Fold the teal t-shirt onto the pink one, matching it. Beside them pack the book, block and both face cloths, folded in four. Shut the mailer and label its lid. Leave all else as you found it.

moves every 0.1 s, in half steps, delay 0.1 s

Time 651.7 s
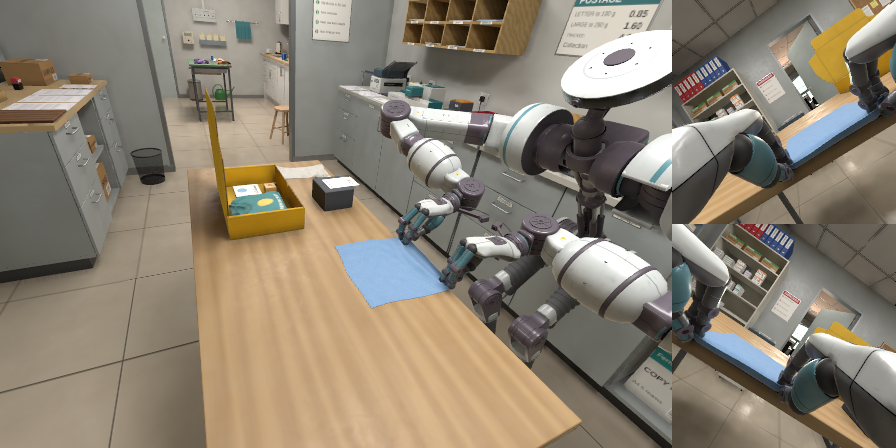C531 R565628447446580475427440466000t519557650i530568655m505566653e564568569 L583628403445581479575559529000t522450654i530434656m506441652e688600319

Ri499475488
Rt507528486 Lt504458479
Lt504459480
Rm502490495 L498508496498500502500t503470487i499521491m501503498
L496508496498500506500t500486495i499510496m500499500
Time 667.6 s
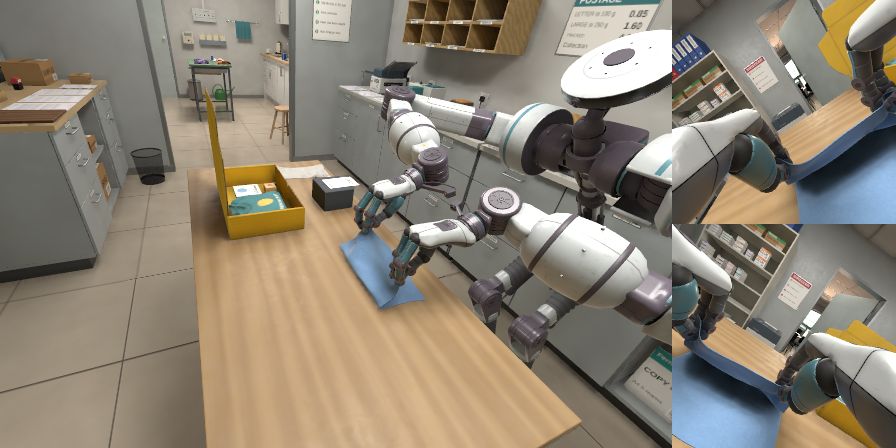C531 R532611432458589480420453462000t521557650i533568655m506566653e564554567 L546613387457589483582546532000t520448652i529435655m504438653e673591322

R520518509498500508500 L518516509498500508500
R520518509498500506500 L516516507496500506500
R518518507498500504500 L516516507498500506500
R518516507498500506500 L516514507498500506500
R516516507498500506500 L514516505498500504500
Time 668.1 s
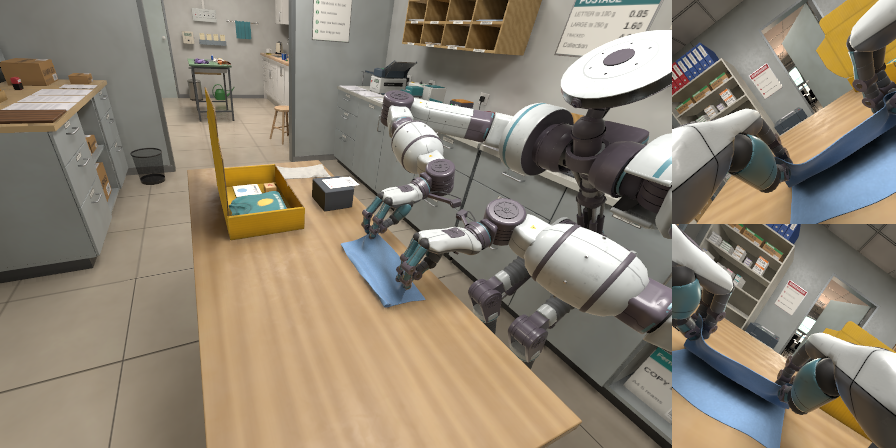C531 R537616435453585478423448463000t521557650i533568655m506566653e565558569 L551617389451585481579553531000t520448652i529435655m504438653e676594321

R514518507498500504500e502526504 L512516505498500504500
R510516505498500504500e500522502 L510514505498500506500
R508516504498500506500 L508514504498500506500
R506516502498500504500 L506516502498500504500
R504512500498500502500 L502510500
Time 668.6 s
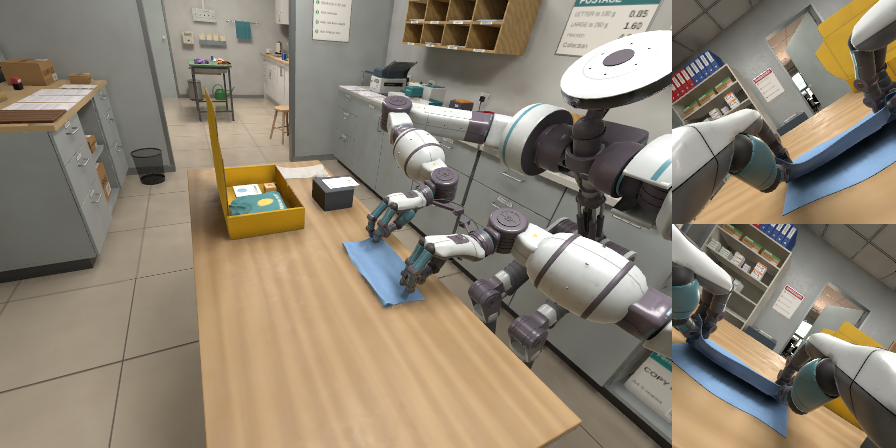C531 R540620436449583476425444465000t521557650i533568655m506566653e565564569 L554621391447583479577556530000t520448652i529435655m504438653e679598321

R502510500500500502500e498498494 L502510502500500502500
R502510500500500502500e498494492 L502508502
Re498492494 L502506500500500502500
hold
hold
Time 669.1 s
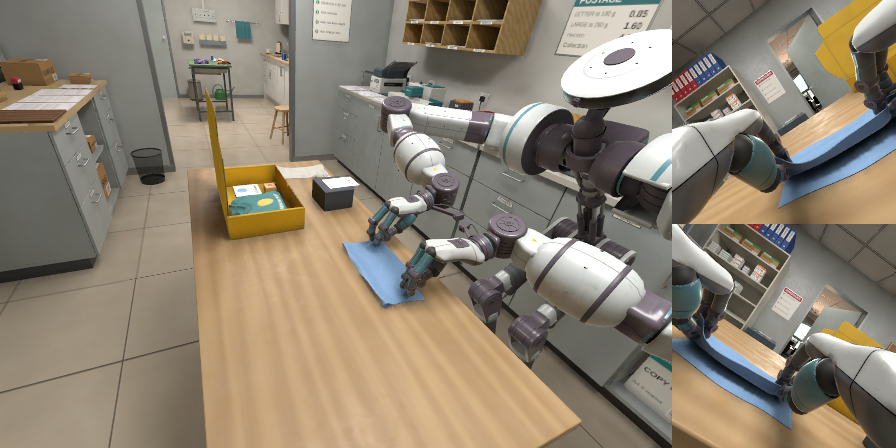C531 R541623436447581475427442465000t521557650i533568655m506566653e564563568 L555623391446581479576558530000t520448652i529435655m504438653e680600322

hold
hold
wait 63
R500502500 L500502500
Rt504521490i496481491m500492496 L502502502t505474489i499521491m502507497
Rt501502498i497494496m500500499 L500500502t502492497i500507497m502498500
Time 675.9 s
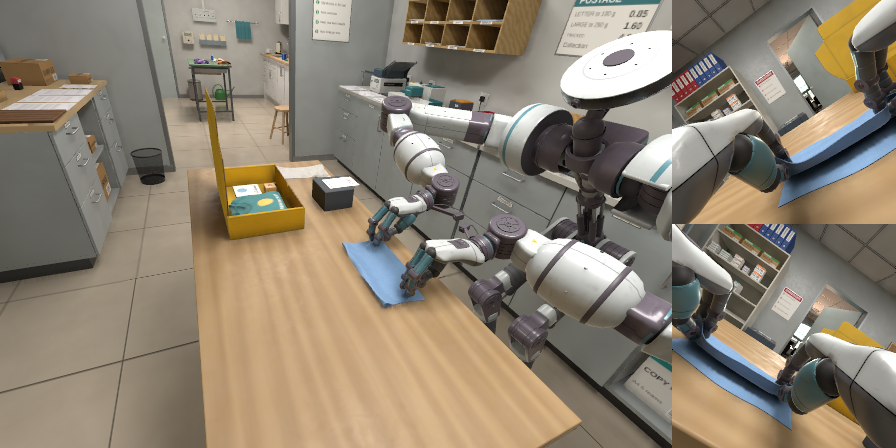C531 R541623436447581475427442465000t521557650i533568655m506566653e564563568 L555623391445581479575559530000t520447652i529435655m504438653e680600322

R498498500t501492502i498500499m500502501 L498498500t500502501i498499500m501496501
R496498498t501485503i499504500m501507502 L496498498t499507501i497494500m500492501
R496496498t501485504i498503500 L496496498t500505501i498498499m500496500
R496496498t501488502i499505500m500506500 Lt501507501i499495499m500495500
Rt500497500i500502500m500502500 L498496500t500502500i500498500m500498500
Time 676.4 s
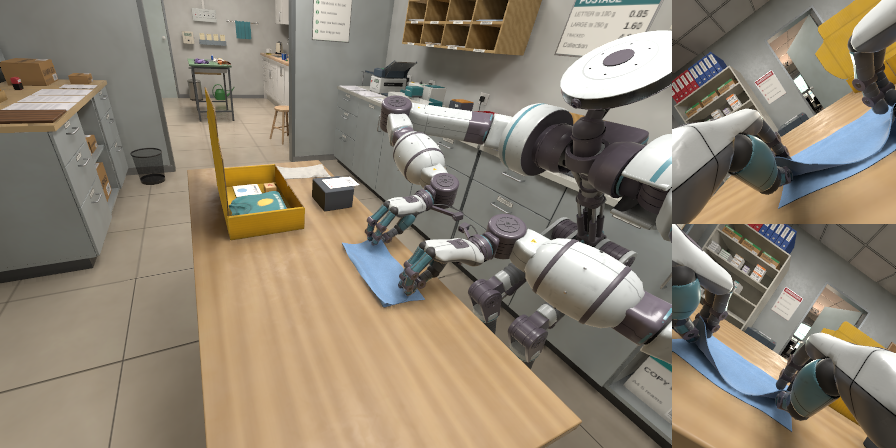C531 R540623436447581475427442465007t521545653i530572654m506572655e564563568 L554623391445581479575559530002t521453653i530431655m506431654e680600322

R502498500t500497500i500504501m500503500 L502498502t500504500i500496500m500496500
R506498502t500500499i500502500m500501500 L508498502500500498500t500501500i500499500m500499500e502490498
R512500505500500498500t500496500i500505500m500504500 L514500505t500504500i500496500m500496500e504490496
R516500507t500499500i500501500m500501500 L520498509500500498500t500502500i500498500m500498500
R520502509502500498500t500496500i500504500m500504500 L525502511502500496500t500504500i500495500m500496500
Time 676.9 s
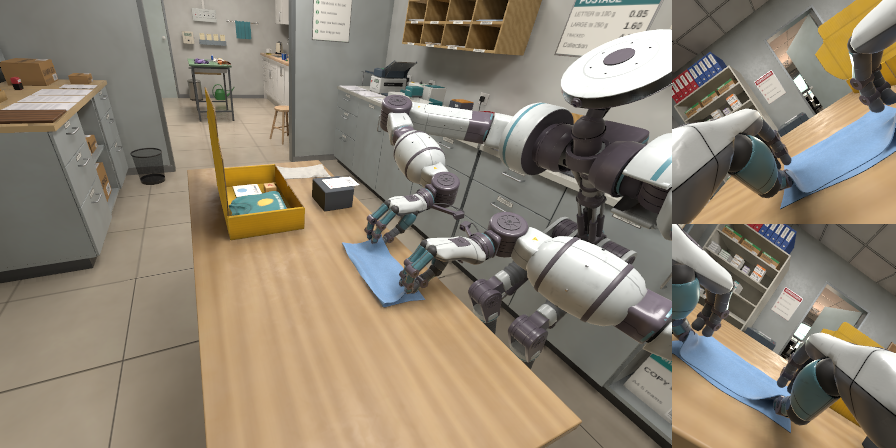C531 R541622436448581475426442465017t522539653i530577654m506576654e564562568 L555622391446581479576558529011t521458653i529427654m506426654e680599321

R520500509502500498500t500499500i500501500m500502500 L525500509t500501500i500498500m500499500
R520500509t500496500i500504500m500505500 L525500509500500498500t500504500i500496500m500496500
R520498507502500496500t500499500i500502500m500502500 L525498509500500496500t500502500i500499500m500498500
R518490507505500490500t500495500i500504500m500504500 L526490505505500490500t500505500i500496500m500496500
R514478507507500484500t500498500i500501500m500501500 L526482499507500484500t500502500i500499500m500499500e505470490
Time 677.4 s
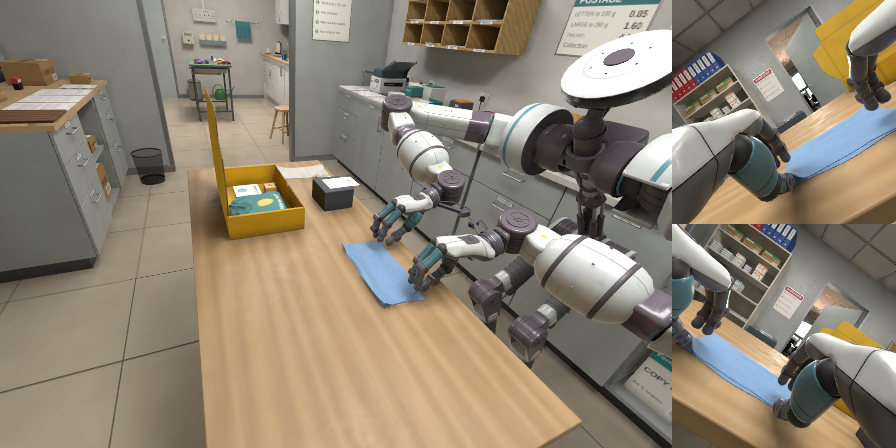C531 R547622439449583476425444464026t521535653i530581655m506582655e565562569 L563623394448583480577556530021t521462653i530422654m506421654e682599321

R512466507509500480500t500496500i500504500m500504500 L528472496507500480500t500504500i500496500m500496500e503458488
R512464507509500482500t500495500i500506500m500505500 L528468494507500480500
R508474504505500488500i500505500 L518478493505500488500
hold
L500500500500500498500
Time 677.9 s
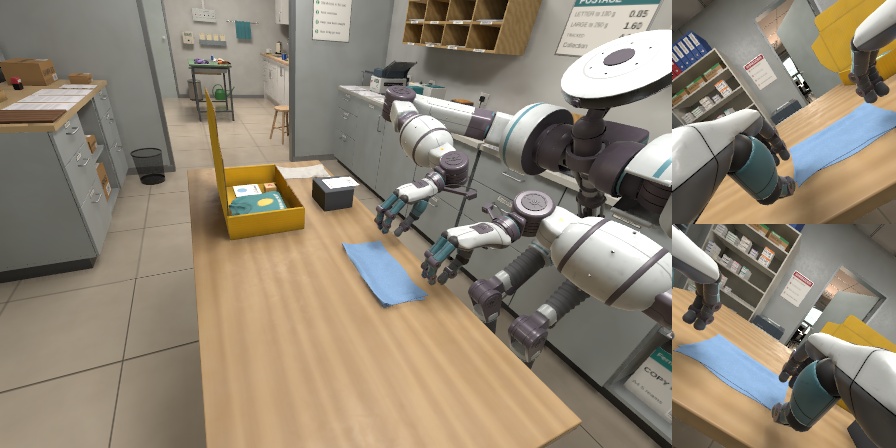C531 R550616441461590481418457461038t521529653i530588655m506587655e566554572 L570617393460590485584543533029t521467653i530417654m506417654e684591318

Lt501500500
hold
hold
hold
R494492494506488496500t500497500i500503500m500503500 L501492484502502496500t500502500i500498500m500498500
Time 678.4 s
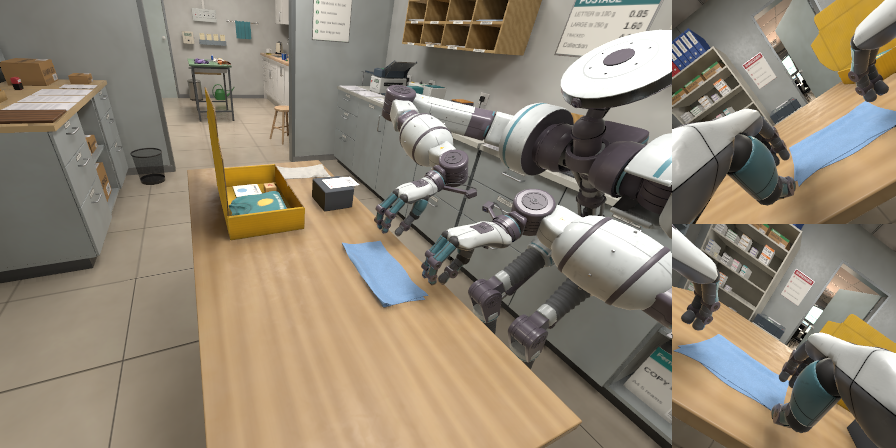C531 R550616441462591482418458461039t521528653i530588655m506588655e566553572 L570617393461591485584542533030t521467653i530417654m506417654e684591318

R487484485509476490500t500499500i500501500m500501500 L504482466502504492500
R485478483509470488500t500496500i500504500m500504500e514480531 L506474458503506490500t500503500i500497500m500498500
R485478483509468488500t500498500i500501500m500501500 L508476460505506490500
R483480483509468490500t500495500i500504500m500504500 L506478462505506490500t500502500i500498500m500498500
R485484481509468490500t501499500i500501500m500501500 L504482466505506490500
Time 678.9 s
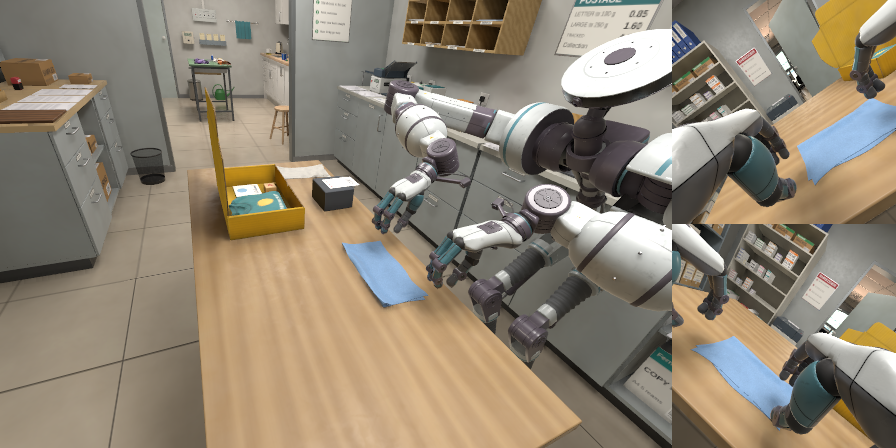C531 R548612437472594482425467443046t521525653i530592655m506591655e569548576 L571612386466593488588536530035t521470653i530414654m506415654e691585315

R487486481509470488500t501496500i500504500m500504500 L504482468505506490500t500502500i500498500m500497500
R487488481509470488500t500499500i500501500m500501500 L506484472503506490500m500498500
R489490481509468488500t500496500i500504500m500504500 L505488476503506490500t500503500i500497500m500497500
R489492481507470488500t500499500i500501500m500501500e501476488 L503490482502504492500t500502500i500499500m500499500
R489496479506472492500t500496500i500504500m500504500e497486484 L503492486502502494500t500502500i500498500m500498500e510484495
